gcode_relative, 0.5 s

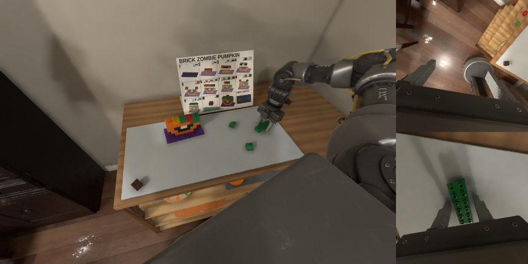R 410 -603 24, 0 0 -100, -100 -7 0, 48. L 495 405 376, 0 0 -100, 0 -100 0, 110. Base. Head -30 50. Camera 117 -39 612, 56 -32 -77, -50 -87 0

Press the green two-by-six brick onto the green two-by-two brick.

T1 G91 G1 X-0.6 Y0.4 Z0.6 A0.0 B0.0 C0.0 S5.2
